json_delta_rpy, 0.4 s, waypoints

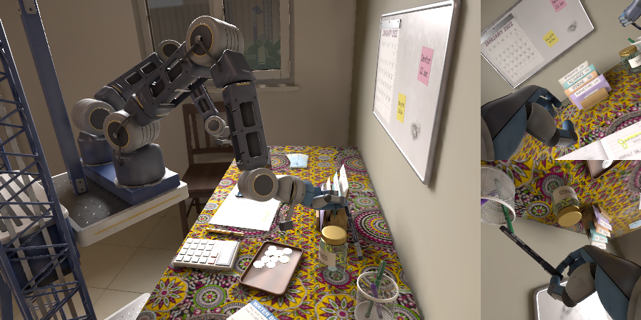R 409 -691 242, 46 -89 4, 70 33 -64, 3, tips 15 26 91, 16 44 92, 5 37 55, -9 35 48. L 598 -263 179, -1 -49 -87, -57 72 -39, 18, tips 14 -18 90, 14 -61 91, 5 -37 62, -9 -34 55. Camera -190 -968 612, 65 67 -37, 70 -72 -7

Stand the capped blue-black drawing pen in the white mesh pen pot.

{"right": {"position": {"x": -22.0, "y": -36.4, "z": 19.9}, "rotation": {"roll": 17.0, "pitch": -17.8, "yaw": -12.2}, "grip": 0.00, "thumb": {"thumb_x": 0.5, "thumb_y": 5.6, "thumb_z": -3.7}, "index": {"index_x": 0.6, "index_y": -4.3, "index_z": -2.0}, "middle": {"middle_x": 0.0, "middle_y": 0.0, "middle_z": -0.5}, "ring": {"ring_x": 0.0, "ring_y": 0.2, "ring_z": -0.1}}, "left": {"position": {"x": 0.0, "y": 0.2, "z": 0.1}, "thumb": {"thumb_x": 0.0, "thumb_y": -0.1, "thumb_z": 0.0}, "index": {"index_x": 0.0, "index_y": -0.5, "index_z": 0.1}, "middle": {"middle_x": 0.0, "middle_y": 0.2, "middle_z": -0.5}, "ring": {"ring_x": 0.0, "ring_y": -0.1, "ring_z": -0.8}}}
